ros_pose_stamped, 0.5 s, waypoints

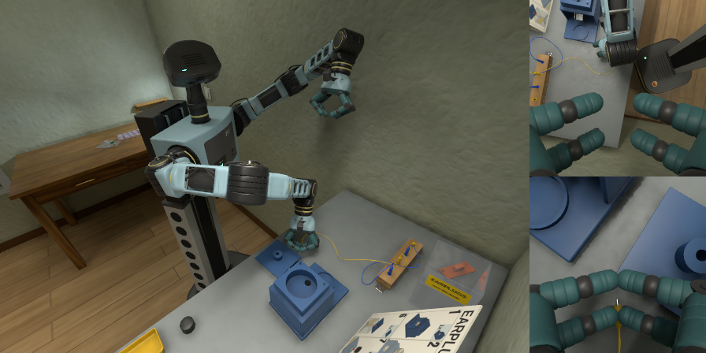R 437 -135 19, 5 -48 -88, -99 -11 0, 0, tips 19 -6 108, 19 7 108, -19 8 108, -19 -7 108. L 472 75 412, -15 -40 -91, -94 35 0, 22, tips 19 19 109, 19 -19 109, -19 -19 109, -19 19 109. Base. Camera 558 -667 697, -33 77 -55, 94 34 -8
right_pose: {position: {x: 0.4366, y: -0.1354, z: 0.0191}, orientation: {x: 0.720, y: -0.647, z: 0.184, w: 0.168}}
right_gripper: {position: 0.0000}
right_thumb: {thumb_x: 0.0186, thumb_y: -0.0064, thumb_z: 0.1083}
right_index: {index_x: 0.0186, index_y: 0.0069, index_z: 0.1083}
right_middle: {middle_x: -0.0186, middle_y: 0.0076, middle_z: 0.1082}
right_ring: {ring_x: -0.0186, ring_y: -0.0075, ring_z: 0.1083}
left_pose: {position: {x: 0.4725, y: 0.0754, z: 0.4124}, orientation: {x: 0.558, y: -0.801, z: 0.123, w: 0.178}}
left_gripper: {position: 0.0221}
left_thumb: {thumb_x: 0.0186, thumb_y: 0.0192, thumb_z: 0.1092}
left_index: {index_x: 0.0186, index_y: -0.0191, index_z: 0.1091}
left_middle: {middle_x: -0.0186, middle_y: -0.0192, middle_z: 0.1093}
left_ring: {ring_x: -0.0186, ring_y: 0.0194, ring_z: 0.1091}
base: {forward: 0.0000, left: 0.0000, turn_left: 0.000}

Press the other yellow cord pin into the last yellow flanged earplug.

right_pose: {position: {x: 0.4487, y: -0.1453, z: 0.1121}, orientation: {x: 0.636, y: -0.769, z: 0.039, w: 0.049}}
right_thumb: {thumb_x: 0.0186, thumb_y: -0.0054, thumb_z: 0.1079}
right_index: {index_x: 0.0186, index_y: 0.0052, index_z: 0.1074}
right_middle: {middle_x: -0.0186, middle_y: 0.0051, middle_z: 0.1063}
right_ring: {ring_x: -0.0186, ring_y: -0.0052, ring_z: 0.1064}
left_pose: {position: {x: 0.4741, y: 0.0650, z: 0.4085}, orientation: {x: 0.558, y: -0.801, z: 0.123, w: 0.178}}
left_gripper: {position: 0.0223}
left_thumb: {thumb_x: 0.0186, thumb_y: 0.0188, thumb_z: 0.1090}
left_index: {index_x: 0.0186, index_y: -0.0191, index_z: 0.1090}
left_middle: {middle_x: -0.0186, middle_y: -0.0197, middle_z: 0.1091}
left_ring: {ring_x: -0.0186, ring_y: 0.0199, ring_z: 0.1088}
